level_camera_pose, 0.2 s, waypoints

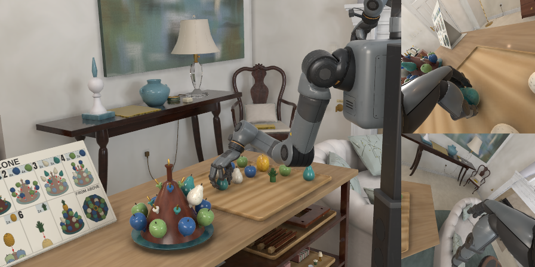R 615 139 1889, 0 100 0, -4 0 100, 96, tips 17 -13 122, 29 106 123, 6 107 125, -18 107 121. L 58 610 1760, 0 100 0, 85 0 53, 40, tips 17 -17 124, 26 -74 125, 6 -74 125, -13 -40 62. Base. Camera 645, -1 23 97, 100 4 0
R654535722500600500496500600096t500500500i500500500m500500500r500500500 L514653690500600500585500553040t500500500i500500500m500500500r500500500 B500500500

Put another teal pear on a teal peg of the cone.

L514646690499600501585500553025t501484498i499509499m500509498r500500497
